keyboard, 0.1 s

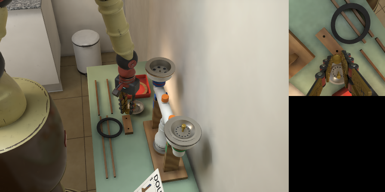R -51 942 849, -1 100 -1, -89 0 46, 22. Camera 1011, 2 71 70, 100 -2 0

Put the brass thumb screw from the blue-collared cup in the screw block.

> a2 f6 s3 x8
